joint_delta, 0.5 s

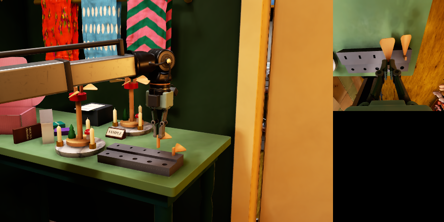R joints 27 94 171 171 -1 -96 -29, 752 -368 100, -3 0 -100, 3 -100 0, 5. Torso joints 623. Base. Camera -168 -880 426, 86 45 -24, 47 -88 0

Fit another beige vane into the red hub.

R422567478478509439856495 B500500500
